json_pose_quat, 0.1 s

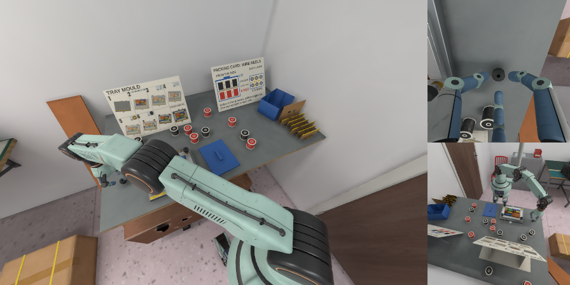R 493 469 881, 0 -1 -100, 46 89 -1, 40, tips 0 -28 147, 24 14 147, -24 14 146. Base. Head -25 52. Camera 41 178 1521, 56 -26 -79, -42 -91 0
{"arm": {"position": [0.493, 0.469, 0.881], "rotation": [0.000, -0.239, -0.971, 0.005], "gripper": 0.040, "thumb": [0.000, -0.028, 0.147], "index": [0.024, 0.014, 0.147], "middle": [-0.024, 0.014, 0.146]}, "base": [0.000, 0.000, 0.000], "head": [-0.435, 0.907]}

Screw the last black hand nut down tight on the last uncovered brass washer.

{"arm": {"position": [0.493, 0.469, 0.871], "rotation": [0.000, -0.240, -0.971, 0.005], "index": [0.025, 0.014, 0.147], "middle": [-0.024, 0.014, 0.147]}, "head": [-0.436, 0.905]}
